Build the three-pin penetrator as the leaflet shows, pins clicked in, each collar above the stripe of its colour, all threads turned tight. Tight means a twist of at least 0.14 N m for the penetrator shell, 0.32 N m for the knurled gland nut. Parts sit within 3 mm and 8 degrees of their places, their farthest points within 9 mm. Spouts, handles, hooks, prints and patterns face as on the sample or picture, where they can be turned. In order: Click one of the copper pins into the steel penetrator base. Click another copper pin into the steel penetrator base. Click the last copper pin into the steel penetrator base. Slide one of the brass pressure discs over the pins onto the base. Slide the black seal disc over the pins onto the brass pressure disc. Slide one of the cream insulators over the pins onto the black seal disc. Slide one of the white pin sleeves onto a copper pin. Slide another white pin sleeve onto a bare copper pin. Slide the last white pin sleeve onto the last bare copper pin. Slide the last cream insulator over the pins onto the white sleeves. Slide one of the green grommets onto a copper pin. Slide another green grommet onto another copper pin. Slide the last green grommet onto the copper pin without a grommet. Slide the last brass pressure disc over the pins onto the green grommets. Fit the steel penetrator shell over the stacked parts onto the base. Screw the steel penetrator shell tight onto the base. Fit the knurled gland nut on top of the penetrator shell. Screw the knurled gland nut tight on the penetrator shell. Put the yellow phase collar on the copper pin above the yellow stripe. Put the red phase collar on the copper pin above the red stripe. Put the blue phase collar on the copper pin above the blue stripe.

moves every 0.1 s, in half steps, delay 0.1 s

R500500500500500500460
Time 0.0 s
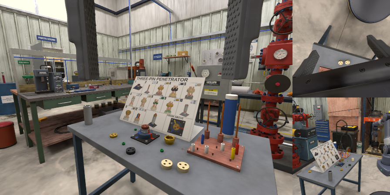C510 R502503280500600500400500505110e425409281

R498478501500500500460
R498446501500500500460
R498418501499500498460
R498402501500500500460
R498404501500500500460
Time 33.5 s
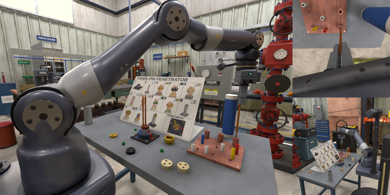C510 R593531382500600500539500592005e514468353

R432442518
R413458521
R404472525
R402484526
R400492526
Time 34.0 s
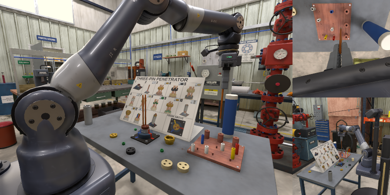C510 R575518387500600500539500592005e498452352

R400496526
R402500526
R401504524
R402508526
R400510526
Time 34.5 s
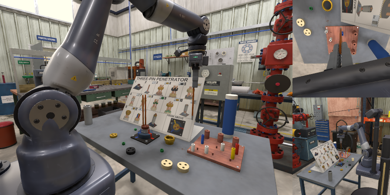C510 R548517394500600500539500592005e478440349

R404512525
R402514526
R404516525
R402520526
R408522524
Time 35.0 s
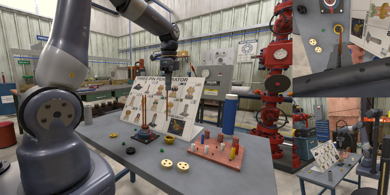C510 R524521401500600500539500592005e464434346

R416524522
R434524517
R456520511
R480512505
hold
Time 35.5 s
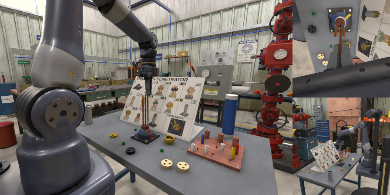C510 R501528407500600500539500592005e457433345

hold
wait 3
R502500499
hold
hold
hold
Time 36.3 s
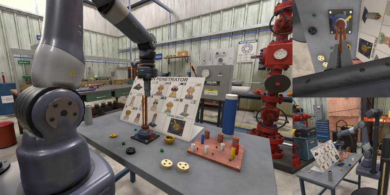C510 R501529407500600500539500592005e457433345

R501502497
R501504497
R499508498
R499512498
R500514500
R502514499
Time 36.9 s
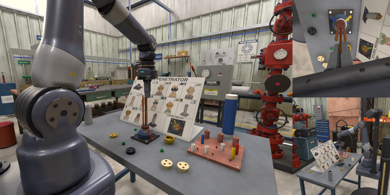C510 R501531407500600500539500592005e457433346

hold
R499504498
hold
hold
R500514500
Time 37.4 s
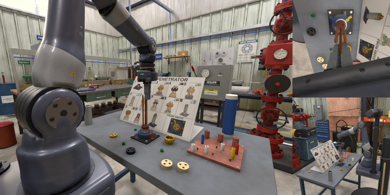C510 R501532407500600500539500592005e458433346

R502526499
R502528499
R500528500
R500526500
R500530500
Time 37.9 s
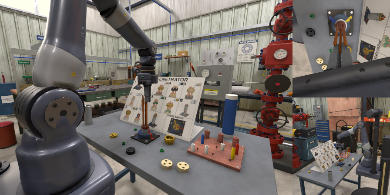C510 R501535407500600500539500592005e459433348

hold
hold
R499518498
R499506498
R500500500
R500496500
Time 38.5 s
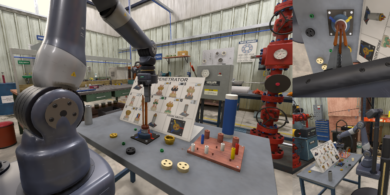C510 R501535407500600500539500592005e459434348

hold
hold
R502494499502500499510
R502494499502500499507
R499496498
R499500498
